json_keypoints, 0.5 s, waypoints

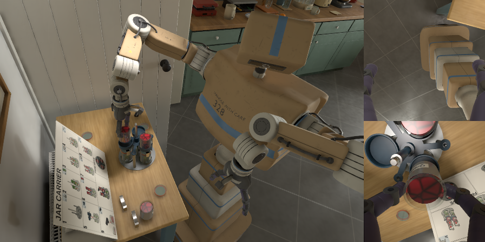R 409 -291 209, 0 1 -100, 75 66 1, 46, tips 0 -31 146, 0 32 146. L 295 195 273, 0 0 -100, -1 -100 0, 126, tips 0 75 146, 0 -74 147. Base. Camera 699 348 955, -50 -51 -70, -78 62 10
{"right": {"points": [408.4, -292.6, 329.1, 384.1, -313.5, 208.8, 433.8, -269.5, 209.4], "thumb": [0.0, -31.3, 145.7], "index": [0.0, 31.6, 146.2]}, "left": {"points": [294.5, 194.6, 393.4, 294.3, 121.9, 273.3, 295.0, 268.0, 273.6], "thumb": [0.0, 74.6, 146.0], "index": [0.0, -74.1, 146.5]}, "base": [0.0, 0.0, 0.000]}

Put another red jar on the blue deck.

{"right": {"points": [408.6, -292.0, 325.2, 389.2, -308.8, 205.1, 427.8, -274.7, 205.2], "thumb": [0.0, -13.8, 140.9], "index": [0.0, 5.6, 138.3]}, "left": {"points": [294.9, 195.6, 393.2, 294.6, 122.8, 273.0, 295.4, 268.9, 273.3]}}
